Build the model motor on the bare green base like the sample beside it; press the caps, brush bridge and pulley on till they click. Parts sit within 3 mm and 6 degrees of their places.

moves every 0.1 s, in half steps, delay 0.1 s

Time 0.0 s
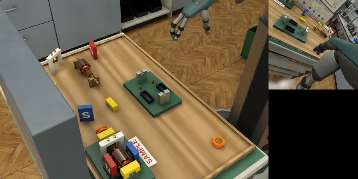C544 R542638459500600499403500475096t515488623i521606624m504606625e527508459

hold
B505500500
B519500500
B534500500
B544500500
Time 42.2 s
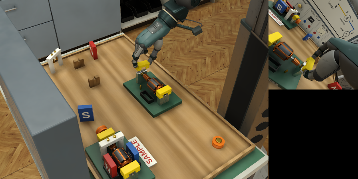C544 R500643428477597497418479446024t515519624i515573625m506545562e511513437

R500516500
R500512500
R498506500
R496502499502500500500
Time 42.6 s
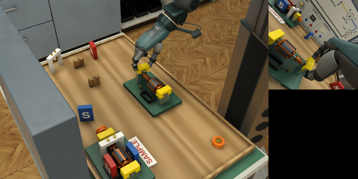C544 R501646428478598497418480446024t515519624i515573625m506545562e511516437

R493502497505500493500
R493502495507500484500
R495502497509500482500
R496502499508500486500
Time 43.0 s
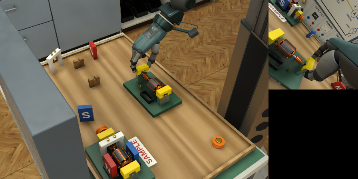C544 R500647428485599501417488445024t515519624i515572625m506545562e512513437

R498502500505500493500
R500502500
hold
R500502500
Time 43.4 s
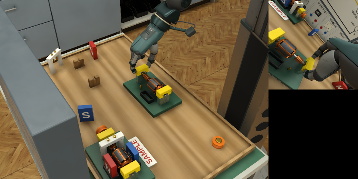C544 R499648428490599504417494445024t515519624i515572625m506545562e512510437

hold
hold
hold
R500506500t502523494i503478494m500500502
R500514500t503537487i505465486
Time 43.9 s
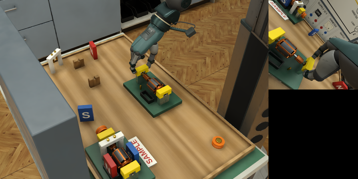C544 R499648428490599504417494445024t515519624i515572625m506545562e512510437

R500518500t505544482i507458481m500500501
R500522500t505544482
R500526500m500500499
R500530500
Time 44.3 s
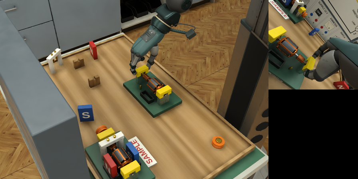C544 R500649428489599504417493445022t515521624i515572625m506545564e512512437

R498530500502500498500
hold
hold
hold
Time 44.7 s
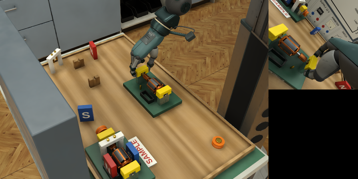C544 R500651428490599504417494445022t514521624i514572625m506545563e511514437

R500498500t503524494i504477494
R500482500t500500501i500499500
R500482500t500498500i500502500
R500484500t499497500i499504500
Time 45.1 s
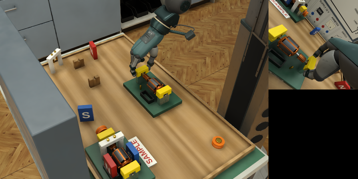C544 R499650427491599504417495445025t514519625i515573625m506545563e512513437

R500488502t500490499i500511500m500499503
R500492500t500488499i500513500m500500506
R500484500t501492500i501508500m500500506
R500474500t501498500i501501500m500500506
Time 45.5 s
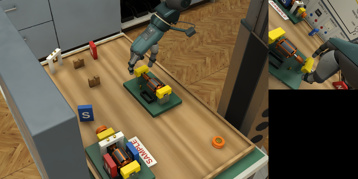C544 R499648428490599504417494445036t514512624i515582625m506544566e512510437

R500470502m500499505
R500476502i500498500m500499504
R500486500t500501500m500500503
hold
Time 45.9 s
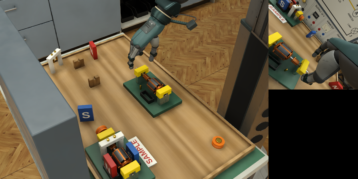C544 R500642428490599504417494445039t515509624i515584625m506543573e514504438

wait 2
Ri500501500m500500501
Rt500495501i502507501m499501512
Rt500487501i505515501m498510532
Rt500481499i506518499m499539547
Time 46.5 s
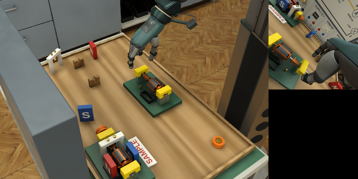C544 R500642428490599504417494445040t515509624i515585625m506543577e514503438

Rt500483498i506514499m501559539
Ri505509498m502548520
Rm502530503
Rm501512499
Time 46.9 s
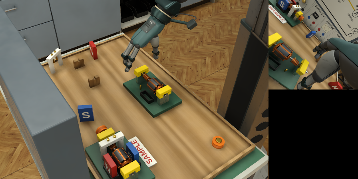C544 R500642428490599504417494445095t515489623i523604625m506594626e514503438

hold
Rm500503500
hold
hold
R484496489492516489500t500514501i500487501m500490500
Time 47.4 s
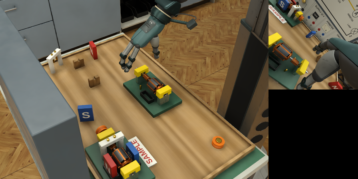C544 R500642428490599504417494445096t515488623i524606624m507606625e514503438

R467494476484532477500t500516501i500485501m500488500
R455492467480544467500t500515501i500486501m500488500
R451492466477552464500t500512500i500489500m500488500
R449492465479556463500t500513500i500488500m500488500
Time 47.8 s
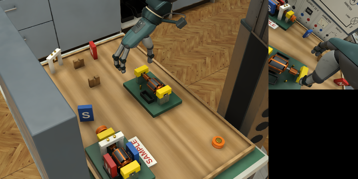C544 R494641423505600495407503463076t515502624i524592625m506595625e515500439

R451492464479558465500t500513500i500489500m500488500
R450492462482558467500t500511500i500488500m500488500
R453494464484560468500t500510500i500489500m500488500
R453496466486560468500t500502500i500494500m500490500
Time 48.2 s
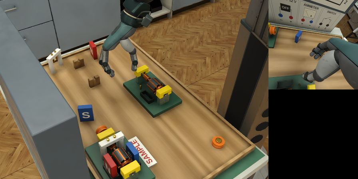C544 R484639414524593473403526503049t515516624i524579626m506581625e516497439

R453496466490562469500t500502500i500496500m500495500
R455496464493562471500t500502499i499497499
R457496463493564473500t501516497i499491498m500494498
R459498463497564472500t500504499i500497499m500497499
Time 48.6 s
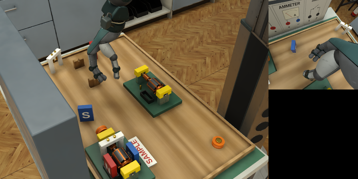C544 R474638405528584453423548541036t515520624i524571625m506572625e515500438

R459498463499566474500t501513497i499494499m500492498
R458500461502566475500t500493501i500505501m500502501
R460502460504564479500
R467508465505556483500
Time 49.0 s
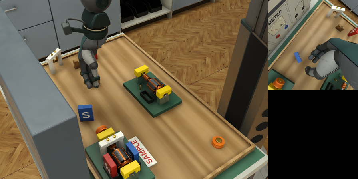C544 R465637396517579441461561569020t516531622i523566624m506566624e515507434

R475512472506546487500
R485510484505526493500
R493504495502508498500
hold
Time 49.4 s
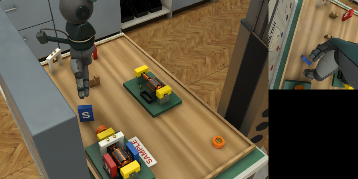C544 R459639390506580440492560579033t515523624i523571625m506570625e514516431

hold
R500518502
R500534502
R500538500
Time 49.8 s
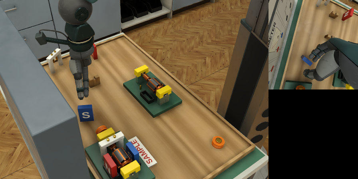C544 R459641390506580440492560580033t515522624i523571625m506570625e514517431

R500532500
R502530500
R502528500
R500526500
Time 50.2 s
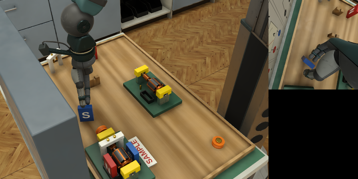C544 R459648390506580440492560580033t515522624i523571625m506570625e513524431

R500526502500502500500
R498514500
R500504500
R500500500
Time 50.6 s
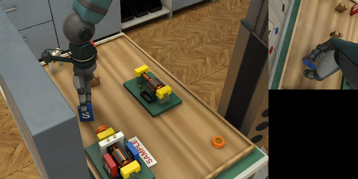C544 R459653390505580440493560580033t515522624i523571625m506570625e513529431

hold
Rt500504500i500496500m500495500
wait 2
Rt500503500i500496500m500495500
Ri500496500m500495500
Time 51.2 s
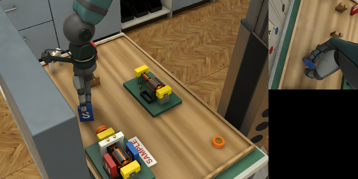C544 R459653390505580440493560580026t515526624i523567625m506566625e513529431

Rt500502500i500496500
Rt500503500i500496500m500501500
Rt500498500i500496500m500501500
Ri500496500
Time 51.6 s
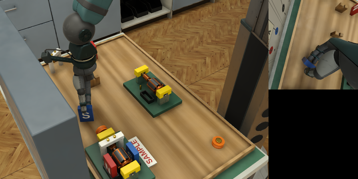C544 R459653390505580440493560580021t516527624i523563625m506563625e513529431

Rt500503500i500499500m500498500
Rt501511498i500497499m500494498
Rt501519495i499494497m499491496
R502496502500498500500t501519494i499492497m499491496
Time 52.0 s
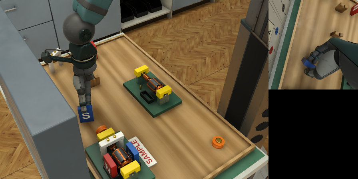C544 R459653390505580440493560580018t516528624i524561625m506562625e513529431

R507478505499490504500i498491497m499491496
R514458512496478509500t501512496i499491497
R528454521493458516500
R542460529494444521500i499491497m500492498
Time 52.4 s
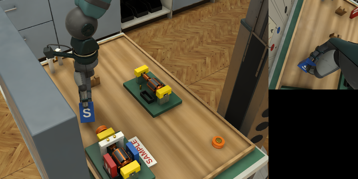C544 R460649391508579439485561578009t516535623i523559625m506559624e513522431

R550466531494438523500t501513496
R554470529497436527500
R558472526499436529500
R562472525501436530500
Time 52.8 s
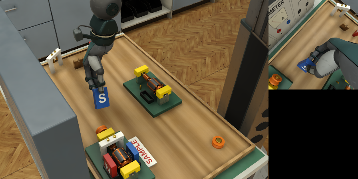C544 R471641398520579442443557559009t516534623i524558624m506558625e515506434

R564474525504438532500
R567474522506440531500
R571476522508440533500
R575478523510440535500
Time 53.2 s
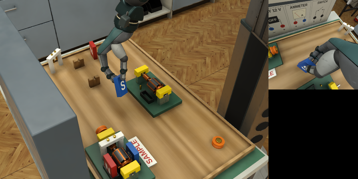C544 R483636403525585454414541530009t516534623i524558624m506558625e519496435

R580482524511442537500
R584484525511442539500
R587488529513444538500
R587494529513446538500t501515495i498491497m500492496
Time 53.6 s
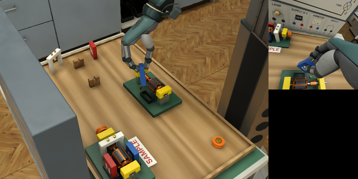C544 R501632411515595473402511485009t516534623i524558624m506558625e522491434

R582512528513452538500
R569530524510460533500
R541546515506476519500
R515548503
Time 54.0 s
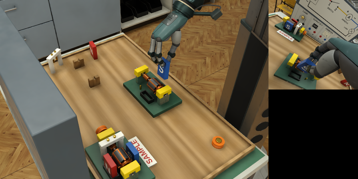C544 R517634418496599485413488451009t515534623i523558625m507558624e521501427

R502532500
hold
hold
hold
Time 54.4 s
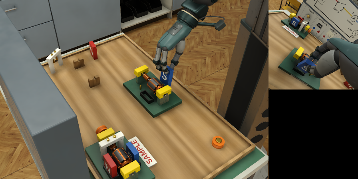C544 R519641418493599485416486448009t515534623i523558625m507558624e520511425

hold
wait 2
R498498500
hold
hold
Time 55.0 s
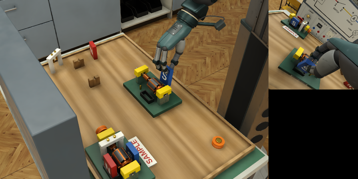C544 R519641418493599485415487448009t515534623i523558625m507558624e520511425

R500498500
hold
R500502502496502503500
R496506503489508504500
R495508505485510505500
R495508505487510504500
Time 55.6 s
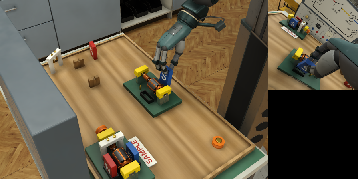C544 R518641418491598482414483451009t515534623i523558625m507558624e519513425

R497510505488508502500
R496514503492506501500
R496512501496504499500
R500508502
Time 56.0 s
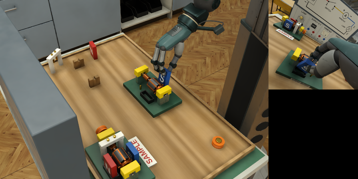C544 R517644418488596474412477458009t515534623i523557625m507558624e517520425

R501504504
R501500508
R501498508502500500500
R499498504505500495500
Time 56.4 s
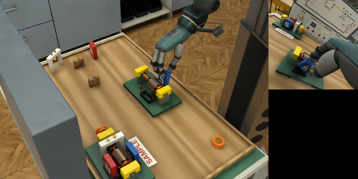C544 R517645419488596474411478459009t515534623i523557625m507558624e517521426

R498500500509498494500
R499500496513492496500
R501502492518486497500
R498502490518484497500
